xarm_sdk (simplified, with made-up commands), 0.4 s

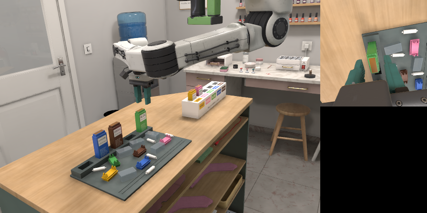R 746 217 159, 0 0 -100, -96 -29 0, 38. Base. Camera -157 830 531, 74 -58 -35, -63 -77 -6
arm.set_servo_cartesian([745.6, 217.0, 159.5, 180.0, -0.2, -73.1])
arm.set_gripper_position(345)
base.move(0.0, 0.0, 0.0)

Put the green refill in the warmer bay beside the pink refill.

arm.set_servo_cartesian([744.4, 239.2, 150.3, 180.0, -0.2, -73.6])
base.move(0.1, 0.0, 0.0)
